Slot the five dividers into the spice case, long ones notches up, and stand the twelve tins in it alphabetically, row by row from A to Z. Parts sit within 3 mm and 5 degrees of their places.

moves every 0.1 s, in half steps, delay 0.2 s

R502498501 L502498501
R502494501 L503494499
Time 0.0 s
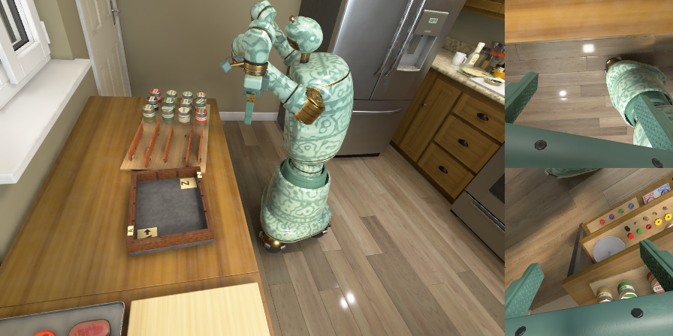C539 R518605551500600501492501400110e518564621 L508602441500600500508500600110e501577506

R504480499e513476500 L504480499e507482498
R506462500499500502500e523454500 L506462500499500502500e513466498
R509446499e530442500 L508446501e520454498
R506444500e526446498 L506444500e520452496
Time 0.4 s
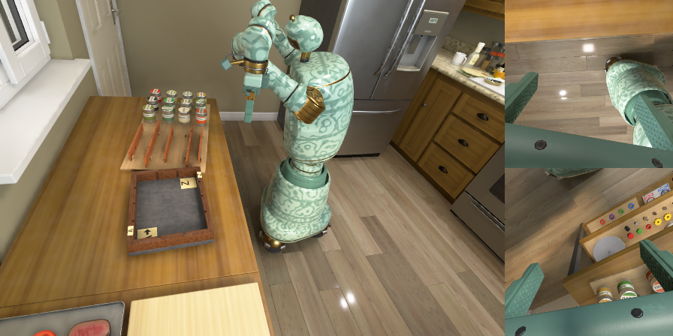C539 R518600551500600501492501400110e520559622 L508598441500600500508500600110e503573506

R497448501e524448498 L500448500e518454496
R496454501e520452498 L498454499e516458497
R500456500e518454498 L498456499e515460499
R500464500e515458499 L498462499e511466499
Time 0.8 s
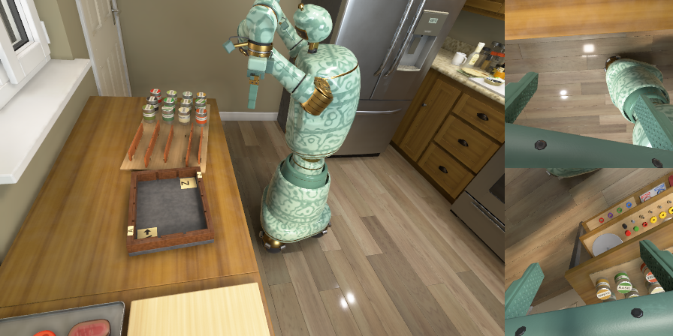C539 R519589551500600500492500400110e525549621 L509587441500600500508500600110e506563505

R497476501e509468499 L496476501e506478500
R496492501501500498500e503486499 L496492501501500498500
L497500501
R498500499500500500500
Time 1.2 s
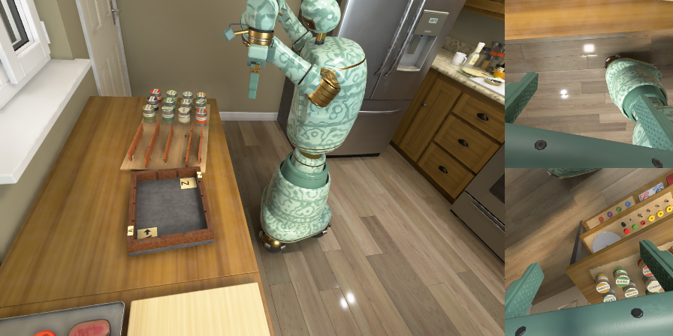C539 R518584551500600501492501400110e527542621 L508582441500600500508500600110e508558505

R502496501
hold
B500501501
B501506504
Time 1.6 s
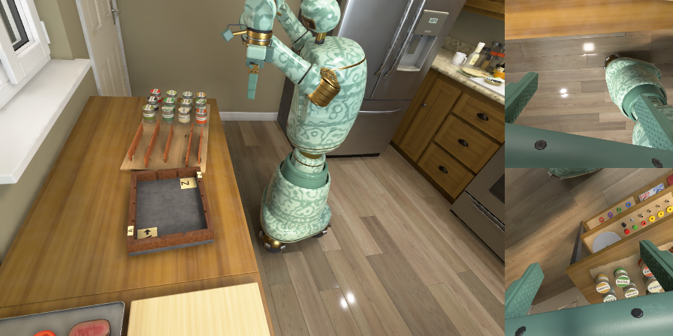C539 R518585551500600501492501400110e527542621 L508582441501600500508500600110e508558505

B504515509
B506524515
B507533520
B509541525
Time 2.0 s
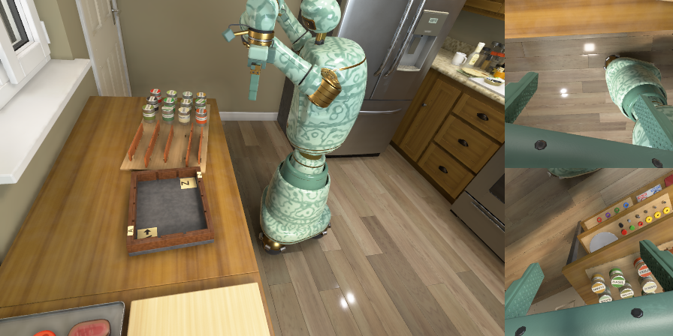C539 R516584544500600500495500400110e524542614 L509582434501600500505500600110e507558497

B511548530
B512554534
B513560538
B513566541
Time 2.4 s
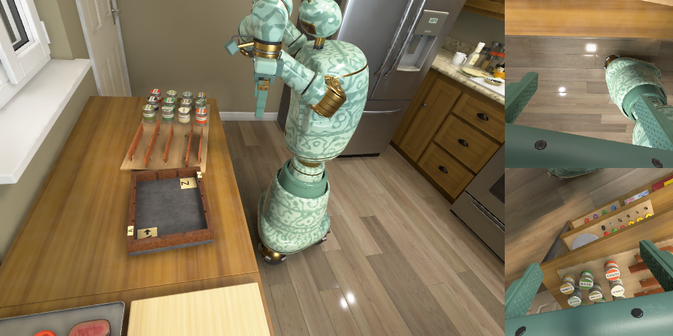C539 R511585517500600500503500400110e513542588 L513582407501600500497500600110e506558471

B514569543
B515571544
B515572544
B514571544
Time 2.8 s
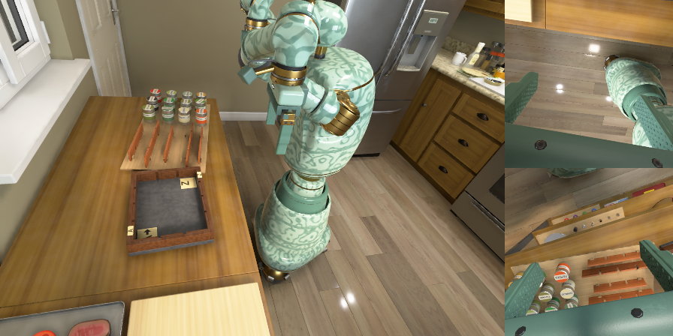C539 R508584478500600501515501401110e501542549 L523582369500600500485500599110e509558431

B514571544
B514568542
B514564539
B513558537
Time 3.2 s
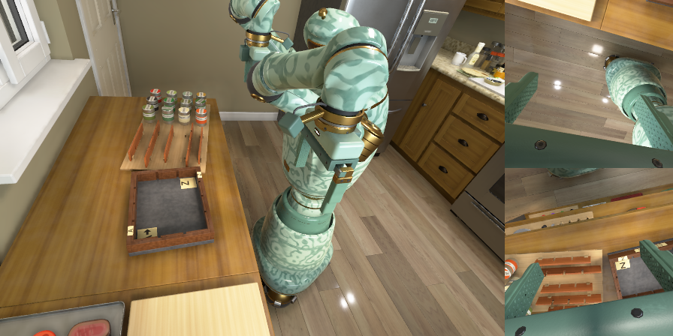C539 R510584438500600501527501404110e494542507 L539582331500600501473500596110e516558392

B511552533
B509545528
B508538523
B507529518
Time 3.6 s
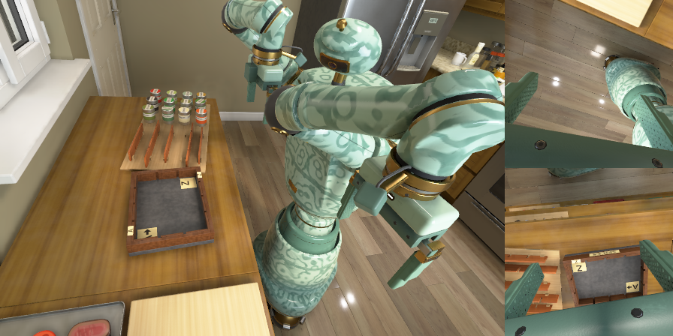C539 R515585407500600501537501407110e492542475 L553582304500600501463500593110e526558362

B505521513
B503511507
hold
hold
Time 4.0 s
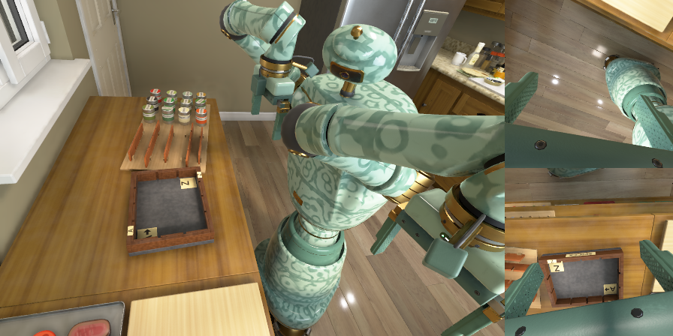C539 R518585394500600501540501408110e492542461 L560582292500600501460499592110e530558350

hold
hold
hold
hold
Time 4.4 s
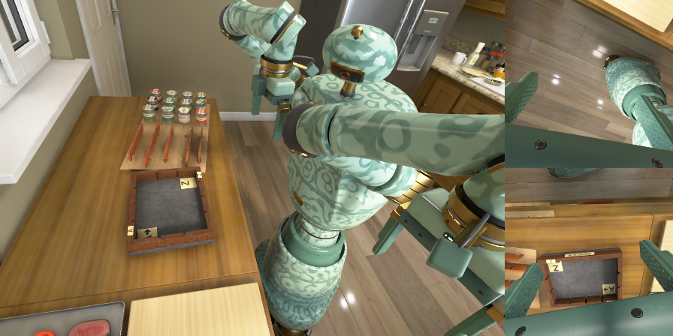C539 R517585395500600501540501408110e492542461 L560582293500600500460500592110e530558350

hold
R482506515500506500500
R463512530500512500495
R437522548500518500500
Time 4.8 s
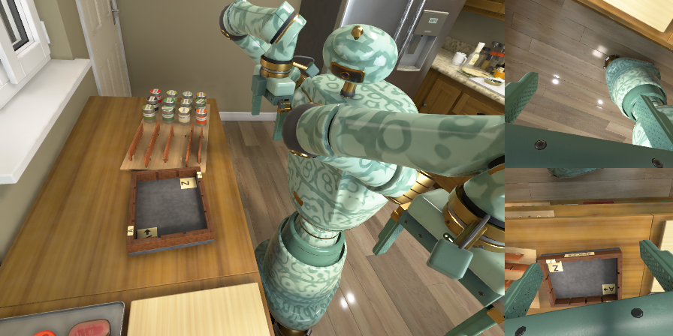C539 R516585396500600501539501408110e492543463 L560582293500600500460500592110e530558350

R422526560500522500491
R414530568500526500500
R412532567500528500488
R412532567502530501500
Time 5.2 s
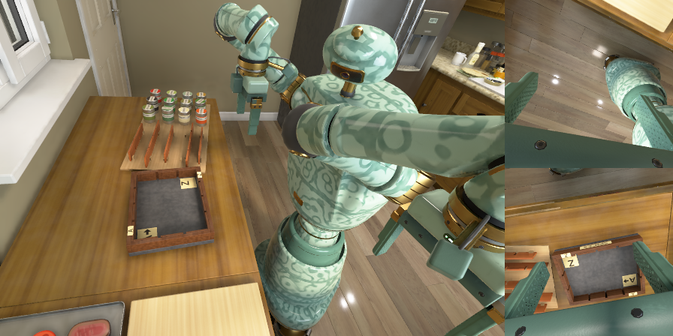C539 R501590407500600500525500403096e486548477 L560582293500600501460500592110e530558350

R414532568502530501486
R414534568502530501500
R414534568501530503484
R412534567501532503500
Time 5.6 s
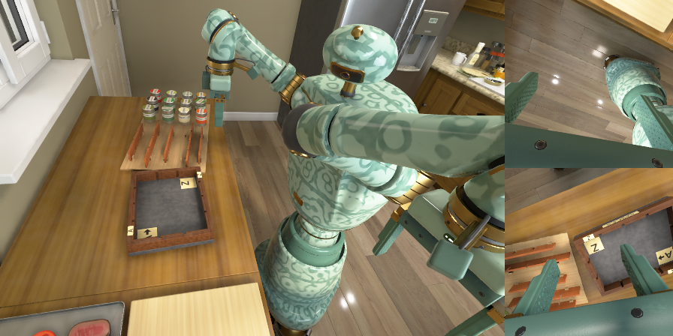C539 R483597420501600500504500400070e483554492 L560582293500600501460500592110e530558350

R412536565502534501484
R414538566500536500500
R414538566499538502490
R415538564501538503500
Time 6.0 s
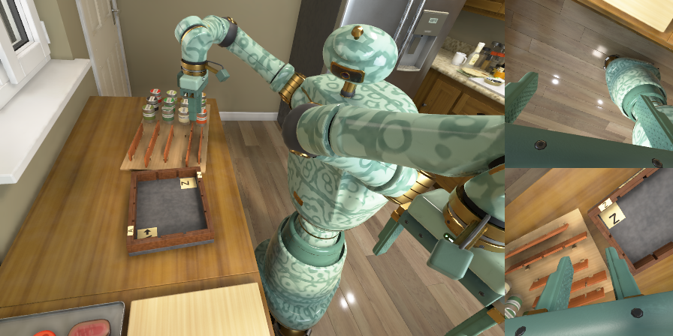C539 R465605434501600500480500402038e483561503 L560582293500600501460500592110e530558350

R417540563501540503500
R423540558502540501500
R428540556502540501500
R434538551501540503500
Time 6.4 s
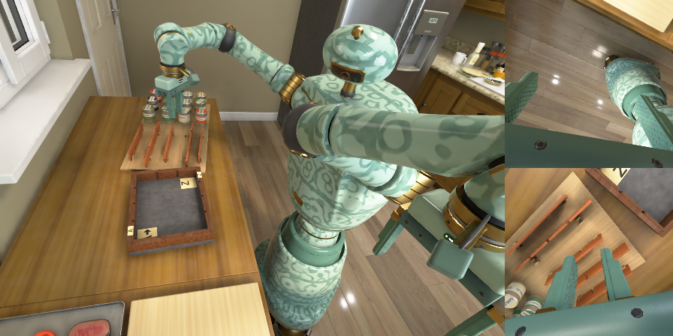C539 R448613446501600500453500412028e483567509 L560582293500600500460500592110e530558350

R438538546499540502497
R443536542499540502497
R449536540501540503500
R454536535501540503500
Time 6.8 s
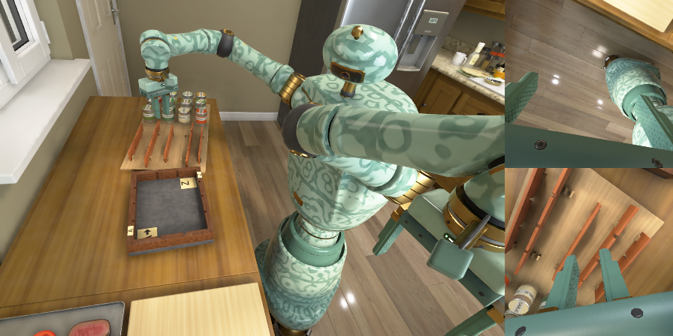C539 R434622456501600500430500428025e482572510 L560582293500600500460500592110e530558350

R460536531499538502500
R466534526499538502500
R469534523501540503500
R475532519502540501500
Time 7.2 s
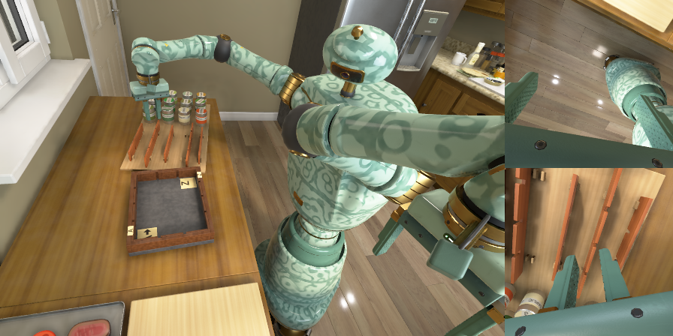C539 R426629462500600500413500451025e481576510 L560582293500600500460500592110e530558350

R480532514500538500500
R486532510499538502500
R491530508499536502500
R496522505500528500500
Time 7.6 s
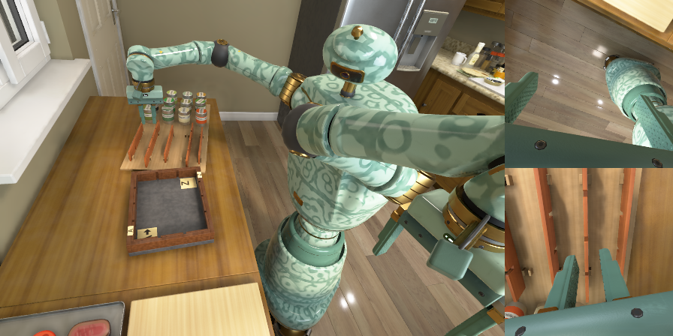C539 R421636465500600500403500477025e479580509 L560582293500600500460500592110e530558350

R499512502500518500500
R502504501
R502500501
hold
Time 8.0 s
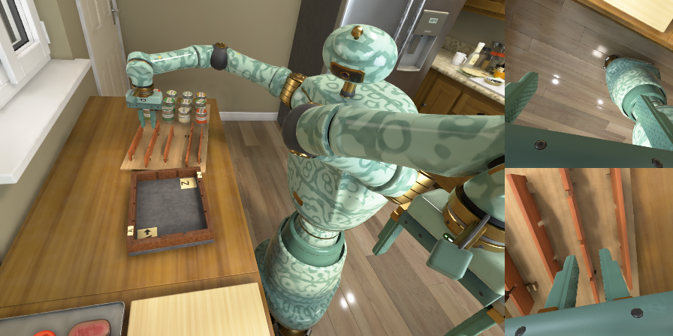C539 R420640466500600500400500492025e479582509 L560582293500600500460500592110e530558350

R500500500
R503502499
R510512497
R516526497
R513548498
